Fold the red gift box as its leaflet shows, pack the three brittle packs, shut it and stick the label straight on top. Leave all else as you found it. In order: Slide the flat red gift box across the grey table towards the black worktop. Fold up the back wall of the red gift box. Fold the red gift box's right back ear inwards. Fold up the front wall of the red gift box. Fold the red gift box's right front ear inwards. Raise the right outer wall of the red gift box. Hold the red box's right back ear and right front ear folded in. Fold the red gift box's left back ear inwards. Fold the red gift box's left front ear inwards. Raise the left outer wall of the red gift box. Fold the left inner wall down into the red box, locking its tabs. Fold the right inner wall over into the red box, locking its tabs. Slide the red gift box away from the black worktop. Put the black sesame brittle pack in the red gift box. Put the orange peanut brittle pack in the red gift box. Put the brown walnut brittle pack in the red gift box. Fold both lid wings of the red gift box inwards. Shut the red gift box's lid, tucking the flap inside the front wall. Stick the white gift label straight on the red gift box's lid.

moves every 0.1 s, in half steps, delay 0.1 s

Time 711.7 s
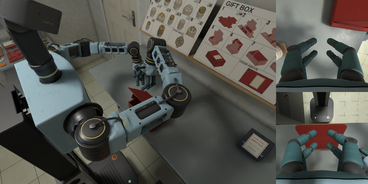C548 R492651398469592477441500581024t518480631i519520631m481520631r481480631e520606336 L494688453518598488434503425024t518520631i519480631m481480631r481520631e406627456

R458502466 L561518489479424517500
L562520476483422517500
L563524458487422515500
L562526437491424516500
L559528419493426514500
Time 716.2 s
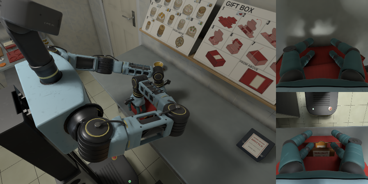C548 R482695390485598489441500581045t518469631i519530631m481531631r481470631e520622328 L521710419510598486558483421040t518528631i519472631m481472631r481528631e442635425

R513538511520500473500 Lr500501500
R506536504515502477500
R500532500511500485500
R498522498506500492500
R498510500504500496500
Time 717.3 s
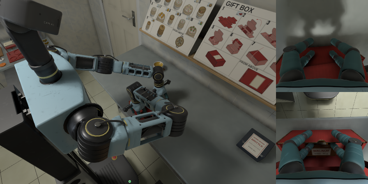C548 R485704392503600502441500581045t518469631i519530631m481531631r481470631e519623328 L521710419510598486558483421040t518528631i519472631m481472631r481528631e442634425

L508416504504500502500
L498412500506500504500
L483414487510500507500r500499500
Rr500499501 L471416478514500509500
L462420472515500513500
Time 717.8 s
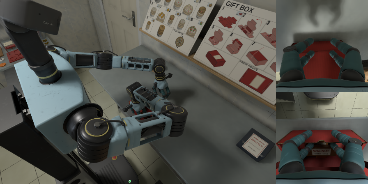C548 R485704392503600502441500581045t518469631i519530631m481530631r481470631e519623328 L522694419509599489559486420040t518528631i519472631m481472631r481529631e441630430

L456426467515500513500e499478520
Rm500500499 L450452461511500511500e493488520
Rr500501500 L444482459510500509500
L446510461
R498500500500500498500r500501499 L454526467
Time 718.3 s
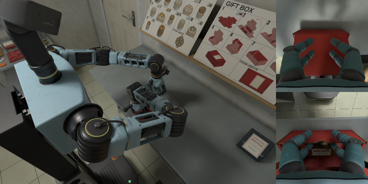C548 R485704392503600502441500581045t518469631i519530631m481530631r481468632e519623328 L512681412502600499559498419040t518528631i519472631m481472631r481528631e438628435

R496502498507500490500r500501499 L462536472500500504500
R494502496513500481500 L463542474
R492500496517500475500 L467546476m500500501
R492500494520500473500m500501501 L469546478
R492500496520500473500 L479534485
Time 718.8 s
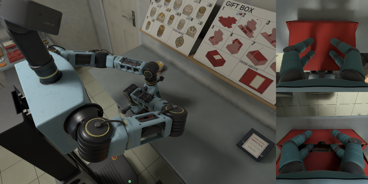C548 R485705391512599508441500581045t518469631i519530631m481530631r481470631e519623328 L504688406500600500560500420040t518528631i519472631m481472631r481528631e434633436

R492500496520500473500 L486520491
R490488495519500475500
R486476491515500479500e497492512 Lr500501500
R475464481511500485500m500499500
R464458472507500490500 L496506498
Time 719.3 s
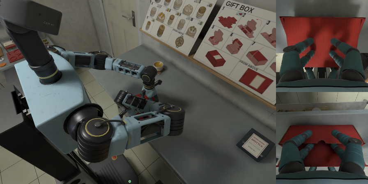C548 R483703391530593522441500581045t518469631i519530631m481531632r481470631e518624330 L502692405500600500559500420040t518528631i519472631m481472631r481528631e432635436

R452448461 L492518496
R451442451 L488530491
R478456435496500506500 L488538491
R515478421491500510500 L490538491m500499500
R547502415489502513500 L492534494
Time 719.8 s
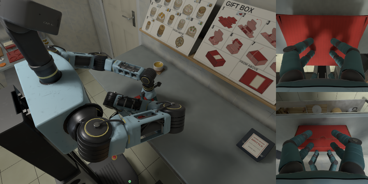C548 R475693382533591525441500580045t518469631i519530631m481531632r481470631e519622330 L501695404500600500559500419040t518528631i519472631m481473631r481528631e431637435

R565516414487502515500e544466390 L494528496
R573522414487502517500e535462384 L496516498
R575522416487500515500
R573524418487500515500
R573524418487500515500 L498504500
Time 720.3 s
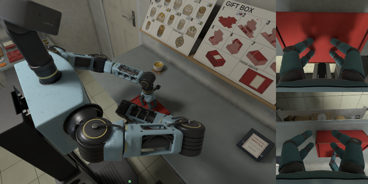C548 R488695364523596517441500581045t518469631i519530631m481531632r481470631e528615306 L500700403500600500559500419040t518528631i519472631m481472631r481528631e430639434

R573524418487500515500
R569522422489500515500
R547514447491500510500
R524508473
hold
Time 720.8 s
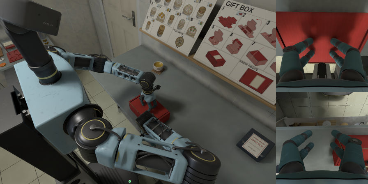C548 R503701347511599509441499580045t518469631i519530631m481530632r481470631e527609282 L500700403500600501559500419040t518527631i519472631m481472631r481528631e430639434

Lt501501501
Li500501500
hold
Lt500502500
hold
R498500502
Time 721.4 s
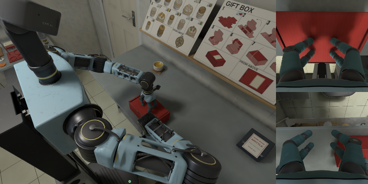C548 R504701346512599508441500581045t518469631i519530631m481530632r481470631e527609282 L500700403500600500559500419040t519528631i519472631m481472631r481528631e430639434

hold
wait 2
R540482496497486486500t500510500i500495500m500494499r500505500 L494468504500506500500t500489500i500512500m500512500r500488500
R583464493494472474500e494482472 L487438509502514500500e498474526
R613450491490460461500t500505500i500495500r500505500e488482457 L470430526504536500500t500488500i500512500m500512500r500488500
R619448487488458457500t500502500i500495500m500495500r500505500e488478457 L452448541508560500500t500496500i500503500m500503500r500497500
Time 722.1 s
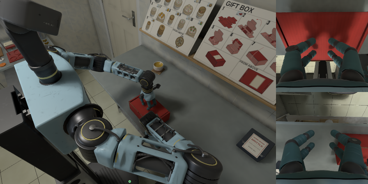C548 R510699346517598508435505576035t518477631i519527631m481527631r481473631e526607280 L500696404500600501557500418024t519520631i519480631m481479631r481521631e430638436

R619448485488456457500i500495500m500496500r500505500 L437468552508576498500t500491497i500514495m500515495r500486495
R619448485488458457500t500503499i500495499m500496499r500504499 L433478558510582499500t500496500i500505500m500505500r500495500
R619446481489456455500t500509498i500487496m500488497r500512497e475490446 L430484560510584501500t500497501m500503501
R618444475489456455500t500502500i500495499m500496499r500504499 L433486558510586501500t500498500i500503499m500504499r500496499
R616440465491456455500t500497501i500502501m500502501r500498501 L433486556510586501500t500488494i500518491m500519490r500482491
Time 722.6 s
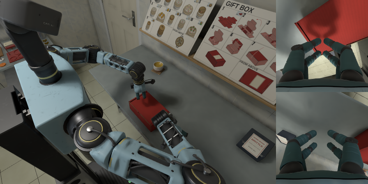C548 R537687343543590510420532551021t518482630i519519630m481519630r481481630e523603270 L488688414504600506508506401005t519511631i519490630m481490630r481511630e419631449

R613438458491458455500m500505502r500495502 L433484556510584501500t500497499i500504499m500505498r500495499
R609436454491458455500 L431484558512584501500t500494498i500508497m500509496r500491496e419456541
R607434452489458455500 L430486560512584501500t500500501i500500501m500501500r500499500
R607434450489456455500 L432486560510584501500t500503502i500494502m500495502r500505502
R609434450491456455500 L435486556510584501500
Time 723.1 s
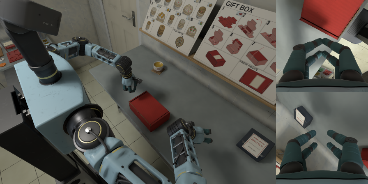C548 R562674335564574522423560521026t518479631i519520631m481521631r481479631e512602255 L474685427510599511448515416000t519507630i519495629m481494629r481507629e402623459

R609436448491456455500 L445470543506580502500
R609434448491456455500 L458454530504576506500i500498501r500501501
R609434448491456455500 L467444520501574510500
R605438450490458457500 L473442514501570510500
R580452461492470467500 L479456511502554508500
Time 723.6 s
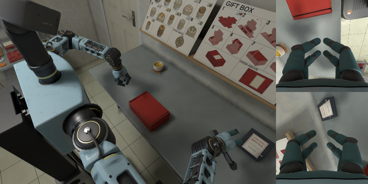C548 R587660325574554541444582493026t518479631i519521631m481521631r481479631e503602246 L463678436514599508409516461005t519510631i519489631m481490631r481511631e385614462

R552466473495480478500 L486470507502534506500
R529476484497488486500 L490482505500520504500
R523480487499490488500 L492484504500516502500
R521482489499490490500 L492486504500516502500
R521484489498490492500 L492486504500516502500
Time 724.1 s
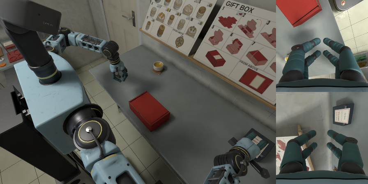C548 R599652319575543551461590482026t518479631i519521631m481521631r481479631e503602246 L460671437512599504401512489005t519510631i519489631m481490631r481511631e382611462

R521484487498492492500 L492488504500514502500
R521484487496492492500 L492488504500514502500
R521482489497492490500 L492486504502516502500
R516486493498494492500 L488474505502530504500
L479458509502548506500
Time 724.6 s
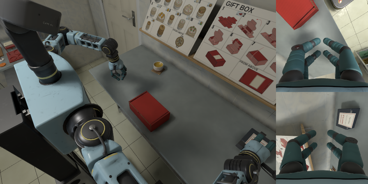C548 R604649317574539555468592478026t518479631i519521631m481521631r481479631e504601247 L458668438511599503401511501005t519510631i519489631m481490631r481511631e381609462

R502494498 L473446512502564508500
Re502500500 L471440514501570510500e482470501
L469440514501574510500
L471440514501574510500
L471440514501574510500
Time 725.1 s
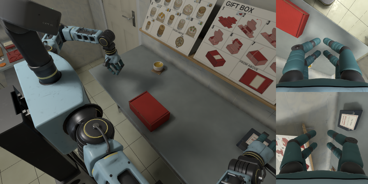C548 R606648317574537556470593477026t518479631i519521631m481521631r481479631e505600247 L453657440506600501410505544005t519510631i519489631m481490631r481511631e377604462

L471440514501572510500
L477454511500554508500
L486472505500532506500
hold
hold
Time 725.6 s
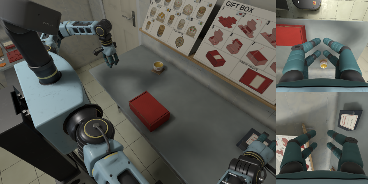C548 R606648317574537556470593477026t518479631i519521631m481521631r481479631e505600247 L449646443501600500439501579005t519510631i519489631m481490631r481511631e374601462

hold
hold
hold
L496502502
hold
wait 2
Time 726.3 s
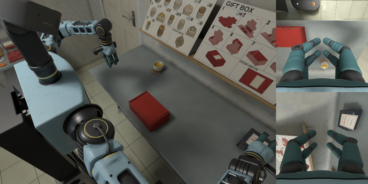C548 R606648317574537556470593477026t518479631i519521631m481521631r481479631e505600247 L448646443500600500440500580005t519510631i519489631m481490631r481511631e375601462

hold
R498502500 L498504500
R498512500e502514502 L498514500e500514500
R496526500e502530500 L498528500e500530500
R496542500e500546500 L498542500e500544500
R496554500e502554502 L498554500e500552500
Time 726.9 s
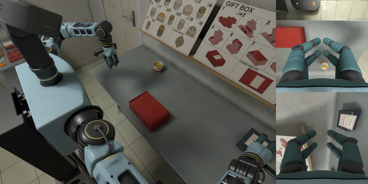C548 R606652317573538556470593477026t518479631i519521631m481521631r481479631e505602247 L448650443500600500440500580005t519510631i519489631m481490631r481511631e375603462

R498562500e504556504 L498562500e500556500
R498558502e504554504 L496560500e500556500
R496554502e504552502 L496554500e500552500
R496550500e502550502 L496550500e500550500
R496546500e502548502 L498548500e500548500
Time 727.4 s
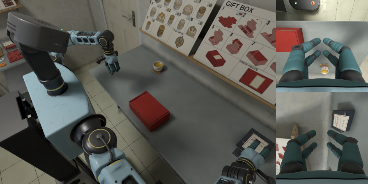C548 R606664317573538557470593477026t518479631i519521631m481521631r481479631e505614248 L448662443500600500440500580005t519510631i519489631m481490631r481511631e374615462

R498544500e502544502 L498546500e500546500
R498538500e502542500 L498540500e502542500
R498538500e502540502 L498538500e500542500
R496538500e502540500 L498538500e500540500
R496538500e502540500 L496540500e500540500
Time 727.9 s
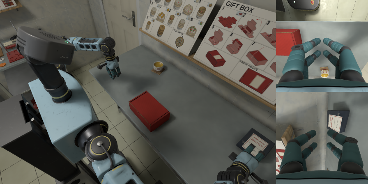C548 R606674317574538556470593477026t518479631i519521631m481521631r481479631e505624248 L448672443500600500440500580005t519510631i519489631m481490631r481511631e375624462

R496538500e502540500 L496538500e500540500
R498536500e502540502 L498538500e500540500
R498536500e502540502 L498538500e502540500
R498536500e502538502 L498538500e502540500
R498536500e502538500 L498536500e500538500
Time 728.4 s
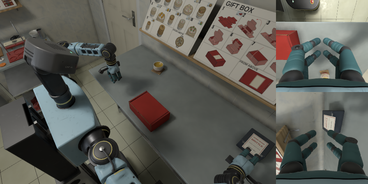C548 R606682317574537556470593477026t518479631i519521631m481521631r481479631e505633247 L448680443500600500440500580005t519510631i519489631m481490631r481511631e375633462

R498532500e500538500 L498534500e502536500
R498524500e498536498 L498526500e502534500
Le502524502
Re500510500 Le502512500
hold
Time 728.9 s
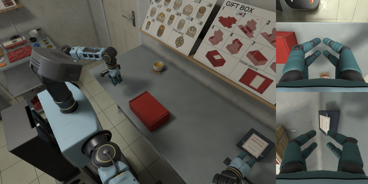C548 R606688317574538556470593477026t518479631i519521631m481521631r481479631e505640247 L448686443500600500440500580005t519510631i519489631m481490631r481511631e375641462

hold
hold
hold
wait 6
Re502496500
hold
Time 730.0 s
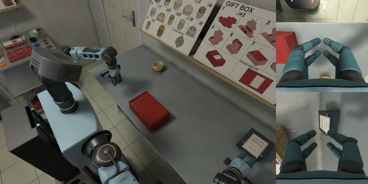C548 R606688317574538556470593477026t518479631i519521631m481521631r481479631e505640247 L448686443500600500440500580005t519510631i519489631m481490631r481511631e375641462

hold
R496500500
Re504492502
Re504492502
R498498500e504490504
